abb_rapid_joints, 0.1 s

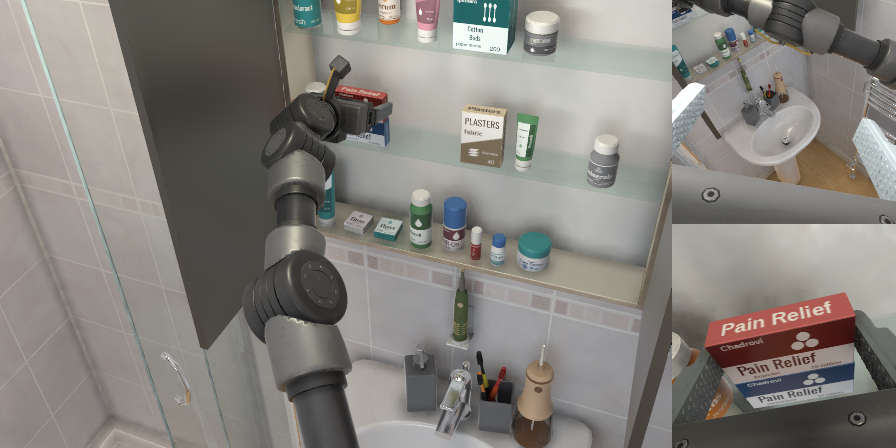R joints 122 1 128 33 5 35 46, 818 -543 1576, 64 -69 -34, -73 -68 0, 90. L joints 121 41 -42 103 -65 38 -83, 373 103 1699, 11 -93 -34, -93 2 -36, 110. Torso joints 915. Camera -268 -136 2240, 75 -24 -62, -35 -93 -7
T_ROB_R: MoveAbsJ [121.6,0.5,127.6,33.2,5.2,34.8,46.5], vmax, fine, tool0;
T_ROB_R: g_MoveTo 89.8;
T_ROB_L: MoveAbsJ [121.2,40.5,-42.5,102.6,-65.3,37.6,-83.2], vmax, fine, tool0;
T_ROB_L: g_MoveTo 110.0;
Set_torso [915.2];

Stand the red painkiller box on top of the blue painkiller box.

T_ROB_R: MoveAbsJ [121.1,0.9,127.6,31.8,4.9,35.9,46.6], vmax, fine, tool0;
T_ROB_R: g_MoveTo 104.8;
T_ROB_L: MoveAbsJ [121.2,40.5,-42.5,102.5,-65.3,37.6,-83.3], vmax, fine, tool0;
